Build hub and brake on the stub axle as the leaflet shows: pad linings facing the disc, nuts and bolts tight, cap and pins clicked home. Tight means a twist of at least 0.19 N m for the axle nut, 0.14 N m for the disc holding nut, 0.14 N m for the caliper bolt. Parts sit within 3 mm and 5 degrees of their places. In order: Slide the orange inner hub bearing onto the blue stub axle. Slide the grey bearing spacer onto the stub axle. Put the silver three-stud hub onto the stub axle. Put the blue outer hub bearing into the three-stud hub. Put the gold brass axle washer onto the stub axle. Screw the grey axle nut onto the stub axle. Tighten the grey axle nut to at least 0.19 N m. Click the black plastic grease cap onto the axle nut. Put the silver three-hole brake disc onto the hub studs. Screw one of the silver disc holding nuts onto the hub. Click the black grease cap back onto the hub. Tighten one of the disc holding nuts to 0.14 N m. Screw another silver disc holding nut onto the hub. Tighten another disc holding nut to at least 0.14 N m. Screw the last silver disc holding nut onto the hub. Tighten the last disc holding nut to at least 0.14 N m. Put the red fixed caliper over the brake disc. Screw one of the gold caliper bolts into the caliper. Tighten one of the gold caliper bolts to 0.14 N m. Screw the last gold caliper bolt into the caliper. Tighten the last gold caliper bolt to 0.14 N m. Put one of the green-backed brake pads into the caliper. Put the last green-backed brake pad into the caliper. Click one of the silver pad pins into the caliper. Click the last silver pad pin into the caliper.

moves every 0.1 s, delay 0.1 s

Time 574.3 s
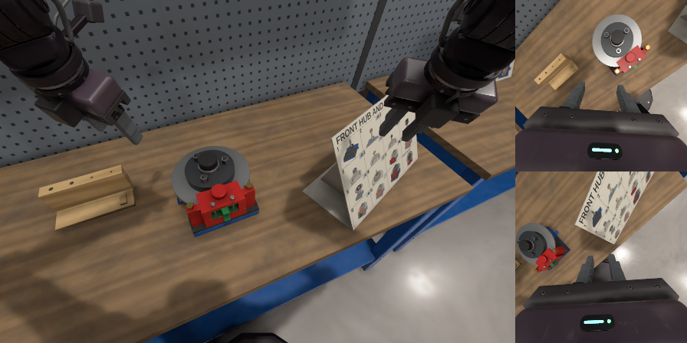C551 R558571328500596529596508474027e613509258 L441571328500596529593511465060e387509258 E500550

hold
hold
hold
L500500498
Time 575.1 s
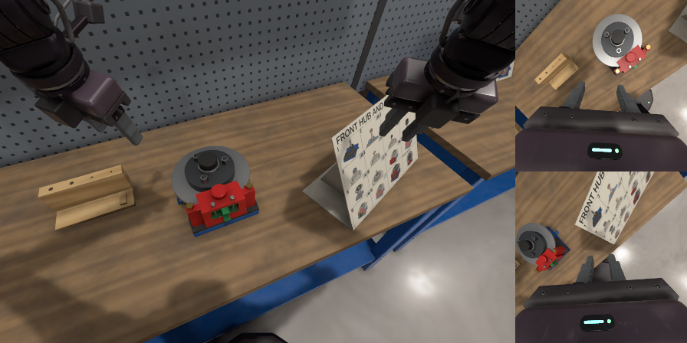C551 R558571328500596529596508474027e613509257 L441571328500596529593511465060e387509258 E500550

done
